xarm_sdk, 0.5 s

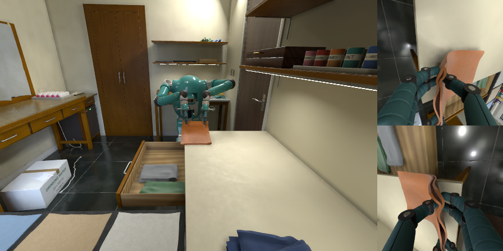R 658 -41 882, 46 10 -88, -89 -1 -46, 0, tips 0 -10 146, 12 9 147, -12 7 148. L 657 106 879, 46 -8 -88, 89 0 46, 0, tips 0 7 146, 12 -8 147, -12 -8 147. Base. Camera 1946 -60 1347, -93 3 -36, 3 100 1
right.set_servo_cartesian([658.0, -40.8, 881.6, -152.3, 4.8, -86.7])
right.set_gripper_position(2)
right.move_thumb(0.0, -9.6, 146.2)
right.move_index(11.5, 8.5, 147.2)
right.move_middle(-11.5, 7.0, 147.5)
left.set_servo_cartesian([657.2, 105.9, 879.0, 152.2, 4.0, 88.2])
left.set_gripper_position(0)
left.move_thumb(0.0, 7.4, 146.1)
left.move_index(11.5, -8.2, 147.2)
left.move_middle(-11.5, -7.8, 146.7)
base.move(0.0, 0.0, 0.0)

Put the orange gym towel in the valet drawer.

right.set_servo_cartesian([671.5, -41.1, 934.1, -151.7, 5.6, -86.4])
right.set_gripper_position(0)
right.move_thumb(0.0, 21.4, 127.4)
right.move_index(11.5, -16.2, 134.3)
right.move_middle(-11.5, -17.0, 134.5)
left.set_servo_cartesian([670.8, 105.2, 931.1, 152.2, 4.2, 87.9])
left.move_thumb(0.0, -23.0, 126.5)
left.move_index(11.5, 16.0, 134.0)
left.move_middle(-11.5, 14.9, 134.3)
base.move(0.2, 0.0, 0.0)
